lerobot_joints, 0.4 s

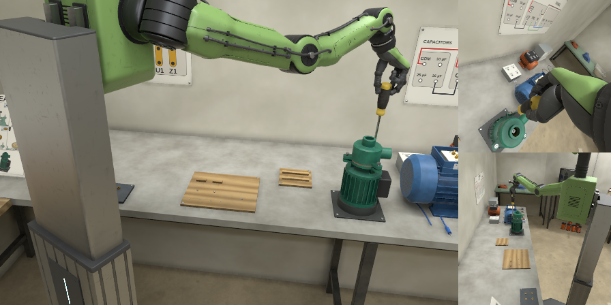R joints 65 24 41 -79 18, 694 -448 386, -10 6 -99, 78 -62 -12, 26, tips 15 25 125, 24 64 125, 6 67 124, -10 41 59. Torso joints 923. Base. Camera -530 -760 767, 72 52 -46, 60 -80 2
{"j1.pos": 64.9, "j2.pos": 24.4, "j3.pos": 41.1, "j4.pos": -79.3, "j5.pos": 18.1, "grip.pos": 27, "thumb_x.pos": 15.3, "thumb_y.pos": 25.0, "thumb_z.pos": 124.5, "index_x.pos": 24.3, "index_y.pos": 64.3, "index_z.pos": 125.4, "middle_x.pos": 6.0, "middle_y.pos": 67.0, "middle_z.pos": 124.2, "ring_x.pos": -10.4, "ring_y.pos": 41.1, "ring_z.pos": 58.9, "t1.pos": 923.5, "forward.pos": 0.0, "left.pos": 0.0, "turn_left.pos": 0.0}

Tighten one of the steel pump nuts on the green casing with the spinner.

{"j1.pos": 51.7, "j2.pos": 26.4, "j3.pos": 61.9, "j4.pos": -82.6, "j5.pos": 65.4, "grip.pos": 11, "thumb_x.pos": 17.2, "thumb_y.pos": 46.7, "thumb_z.pos": 118.4, "index_x.pos": 22.8, "index_y.pos": 56.3, "index_z.pos": 122.9, "middle_x.pos": 6.0, "middle_y.pos": 58.2, "middle_z.pos": 122.4, "ring_x.pos": -10.4, "ring_y.pos": 41.9, "ring_z.pos": 56.3, "t1.pos": 923.4, "forward.pos": 0.0, "left.pos": 0.0, "turn_left.pos": 0.0}
